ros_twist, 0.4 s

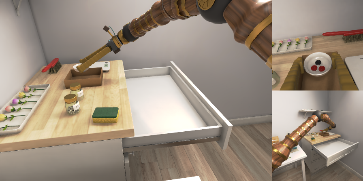R 1252 -264 244, 61 62 -49, 71 -70 0, 86. Camera 441 274 571, 56 -68 -47, -79 -61 -4

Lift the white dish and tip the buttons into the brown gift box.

twist: {linear: {x: 0.009, y: 0.004, z: -0.005}, angular: {x: 0.00, y: 0.00, z: 0.00}}
gripper: {position: 0.070}
